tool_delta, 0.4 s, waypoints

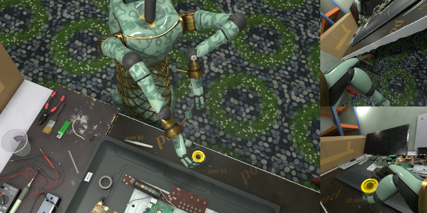R 186 1136 353, 79 58 -19, -21 -3 -98, 38, tips 13 14 104, 18 64 105, 3 64 105. L 201 1232 644, 0 100 0, -39 0 92, 81, tips 13 10 103, 18 -89 104, 3 -89 105. Camera 1244, 4 90 44, 100 -5 0

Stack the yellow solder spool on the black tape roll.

R428562393482499514485t501517497i500490498m500494499 L501500500
